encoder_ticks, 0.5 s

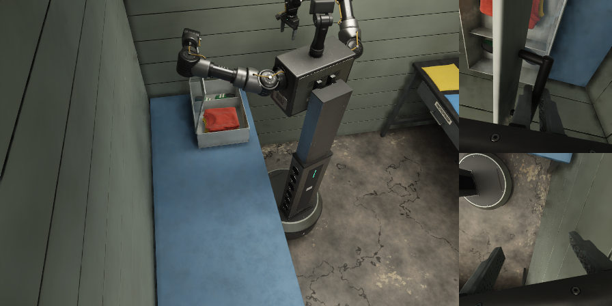R joints 128 23 -118 108 -68 29 76, 499 -185 521, 0 0 -100, 99 10 0, 91. L joints 115 57 -117 97 -68 10 -69, 563 425 443, 23 -13 -96, 34 94 -5, 11. Torso joints 925. Base. Camera -953 1028 1772, 53 -29 -80, -48 -88 0
3503,2310,702,3280,1277,2376,2915,91,3360,2700,722,3153,1276,2162,1266,11,925,0,0,2048

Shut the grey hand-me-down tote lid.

3503,2310,702,3280,1277,2375,2915,91,3352,2644,722,3304,1274,2053,1438,9,925,0,0,2048
